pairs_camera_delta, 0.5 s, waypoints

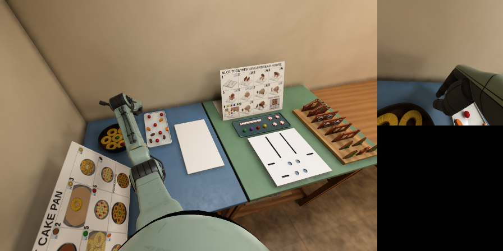R -327 -51 970, -23 60 77, 26 -72 64, 0, tips 19 41 149, 22 67 152, 8 53 88, -13 49 79. Base. Camera 766, 0 -67 -74

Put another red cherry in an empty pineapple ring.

position x=+100 y=-31 z=+44 rotation rx=+0.0 ry=-0.1 rz=+0.1 grip=+16 thumb thumb_x=+0 thumb_y=-9 thumb_z=+0 index index_x=-1 index_y=+13 index_z=-2 middle middle_x=+0 middle_y=+0 middle_z=+0 ring ring_x=+0 ring_y=+0 ring_z=+0 | base forward=+0 left=+0 turn_left=+0.0
